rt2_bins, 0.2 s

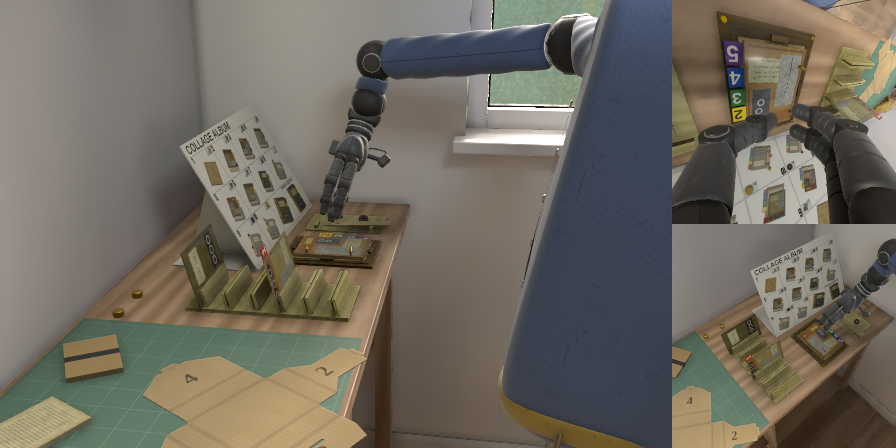R 788 -488 90, -1 62 -78, -39 72 57, 16, tips 0 -20 177, 15 19 178, -15 19 178. Base. Camera -86 861 654, 51 -79 -35, -85 -53 -2

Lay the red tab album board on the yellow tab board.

0 125 156 136 123 112 164 228 128 128 128 128 128 128 128 128 128 128 128 128
